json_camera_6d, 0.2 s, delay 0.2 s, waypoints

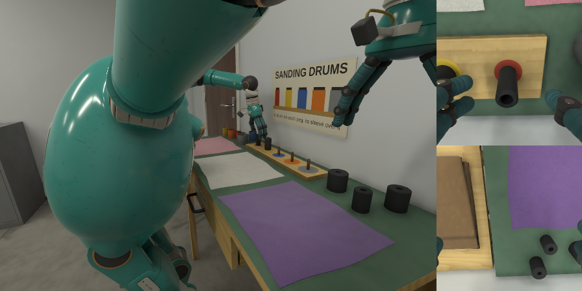R 242 -30 289, 4 96 28, -33 -25 91, 126, tips 0 -75 146, 12 74 147, -12 74 147. L 189 -53 970, 22 92 32, -25 -26 93, 69, tips 0 44 145, 12 -43 146, -12 -42 147. Base. Camera 1160, -5 -96 -28
{"right": {"position": [0.242, -0.030, 0.289], "rotation": [-0.942, 0.131, -0.309, -0.333, -0.253, 0.908], "gripper": 0.126, "thumb": [0.000, -0.075, 0.146], "index": [0.012, 0.074, 0.147], "middle": [-0.012, 0.074, 0.147]}, "left": {"position": [0.189, -0.053, 0.970], "rotation": [-0.943, 0.281, -0.179, -0.254, -0.260, 0.931], "gripper": 0.069, "thumb": [0.000, 0.044, 0.145], "index": [0.012, -0.043, 0.146], "middle": [-0.012, -0.042, 0.147]}, "base": [0.000, 0.000, 0.000]}

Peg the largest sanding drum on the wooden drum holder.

{"right": {"position": [0.242, -0.029, 0.289], "rotation": [-0.942, 0.135, -0.307, -0.332, -0.251, 0.909], "gripper": 0.126, "thumb": [0.000, -0.075, 0.146], "index": [0.012, 0.074, 0.147], "middle": [-0.012, 0.074, 0.147]}, "left": {"position": [0.181, -0.096, 0.966], "rotation": [-0.942, 0.279, -0.186, -0.260, -0.258, 0.931], "gripper": 0.070, "thumb": [0.000, 0.045, 0.145], "index": [0.012, -0.043, 0.146], "middle": [-0.012, -0.043, 0.146]}, "base": [0.000, 0.000, 0.000]}
